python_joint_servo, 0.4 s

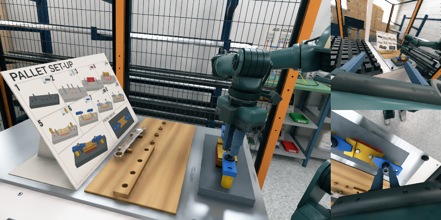R joints 59 57 -61 123 -103 101 -119, 379 -234 111, 1 -1 -100, 2 100 0, 16. L joints 18 35 22 103 -66 89 -47, 439 278 286, 31 -95 -7, -95 -31 3, 110. Torso joints 475. Base. Camera 751 78 376, -46 -81 -37, -88 46 8
right.servo_j([1.038, 0.995, -1.059, 2.139, -1.795, 1.762, -2.073])
right.gripper.move(0.016)
left.servo_j([0.311, 0.603, 0.387, 1.803, -1.147, 1.550, -0.825])
left.gripper.move(0.110)
torso.move(0.475)
base.move(0.000, 0.000, 0.000)

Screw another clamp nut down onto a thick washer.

right.servo_j([1.031, 0.990, -1.067, 2.136, -1.801, 1.762, -2.072])
right.gripper.move(0.009)
left.servo_j([0.312, 0.604, 0.386, 1.802, -1.147, 1.550, -0.825])
